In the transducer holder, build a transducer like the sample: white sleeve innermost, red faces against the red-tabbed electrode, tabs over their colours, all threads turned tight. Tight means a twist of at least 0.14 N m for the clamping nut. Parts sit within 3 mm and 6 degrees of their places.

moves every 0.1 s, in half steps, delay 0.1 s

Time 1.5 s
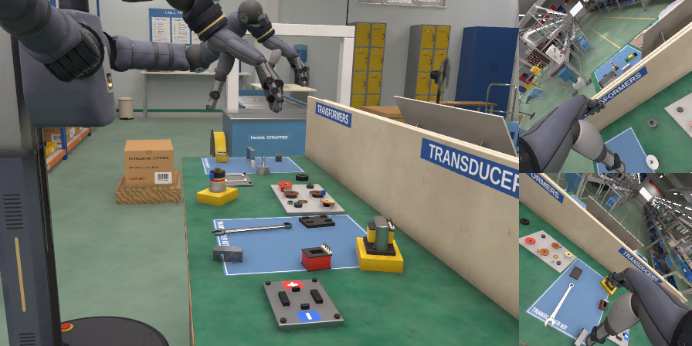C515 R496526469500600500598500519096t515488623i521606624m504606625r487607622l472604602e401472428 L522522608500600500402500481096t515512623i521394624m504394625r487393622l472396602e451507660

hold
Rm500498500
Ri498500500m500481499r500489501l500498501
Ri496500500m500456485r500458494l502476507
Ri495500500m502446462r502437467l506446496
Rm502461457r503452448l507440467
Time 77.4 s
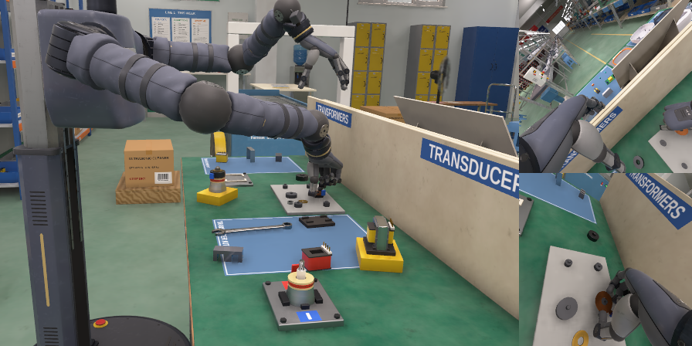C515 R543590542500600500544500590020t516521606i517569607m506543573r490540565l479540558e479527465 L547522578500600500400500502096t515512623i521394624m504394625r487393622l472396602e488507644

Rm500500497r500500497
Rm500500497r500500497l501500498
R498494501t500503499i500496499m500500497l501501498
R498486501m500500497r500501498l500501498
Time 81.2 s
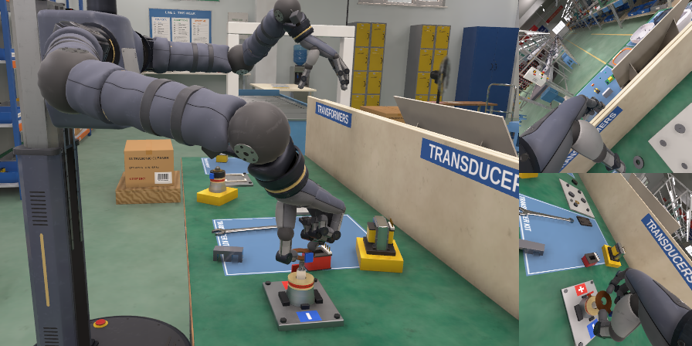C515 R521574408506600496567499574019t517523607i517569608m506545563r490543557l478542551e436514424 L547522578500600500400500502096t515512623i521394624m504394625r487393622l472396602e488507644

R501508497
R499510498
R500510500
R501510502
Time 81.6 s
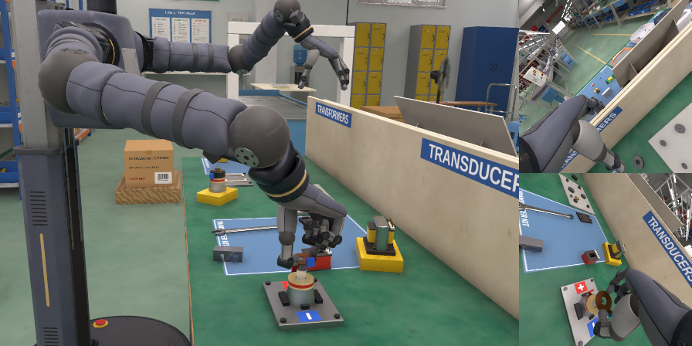C515 R521576407506600495567500574019t517523607i517569608m506545563r490543557l478542551e436515424 L547522578500600500400500502096t515512623i521394624m504394625r487393622l472396602e488507644

R500510500
R498508501
R498508501
R500508500
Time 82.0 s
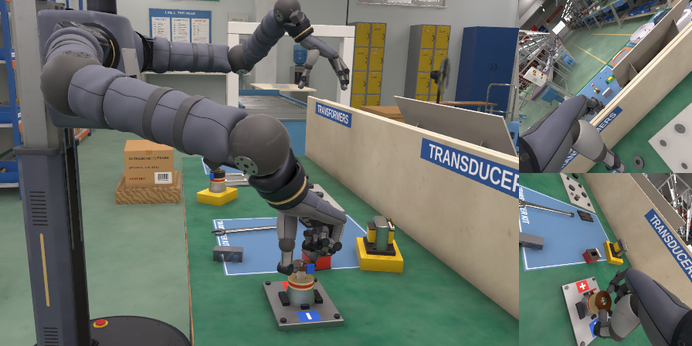C515 R521579407506600495567500574019t517523607i517569608m506545563r490543557l478542551e436516424 L547522578500600500400500502096t515512623i521394624m504394625r487393622l472396602e488507644

R500510500
R500510500
R500510500t498503498i501494498r499500499
R500500500t499502499i501495499m500500501r499500500l501499501
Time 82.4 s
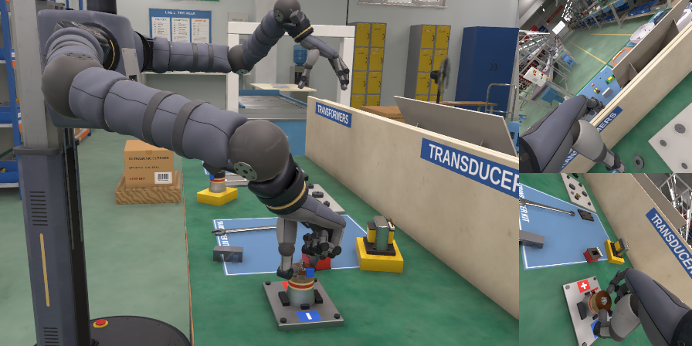C515 R521580407506600495567499574019t517523606i517570607m506545563r490543557l478542551e437516425 L547522578500600500400500502096t515512623i521394624m504394625r487393622l472396602e488507644

Rm500500502r500499502l501499502
hold
Rt499502499m500500502
hold
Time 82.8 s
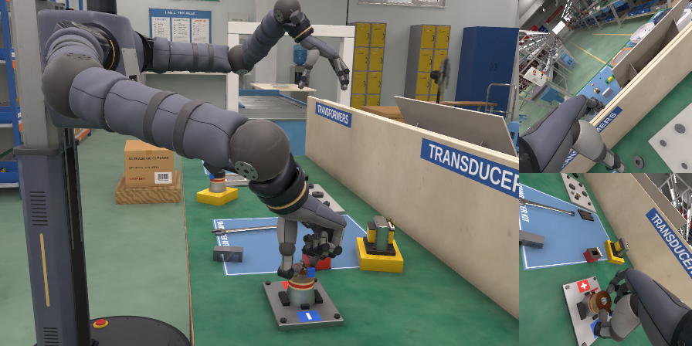C515 R521580407506600495567500574019t516523606i517570608m506545565r490542558l479541553e437516425 L547522578500600500400500502096t515512623i521394624m504394625r487393622l472396602e488507644

hold
R499498498
R499494498
R500494500
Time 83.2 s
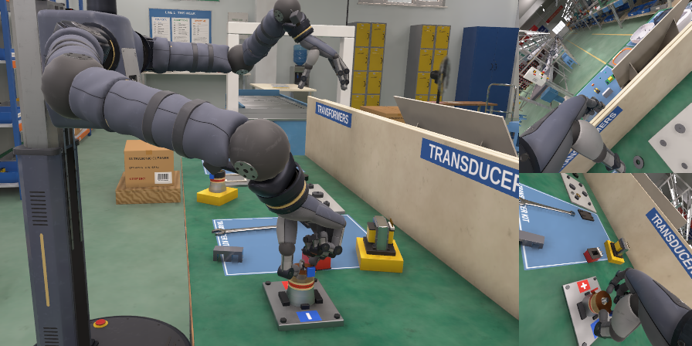C515 R521579407506600495567500574019t516523607i517570608m506545566r490542559l479541553e437516425 L547522578500600500400500502096t515512623i521394624m504394625r487393622l472396602e488507644

hold
hold
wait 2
R498500501502502499500
R496500502504504500500
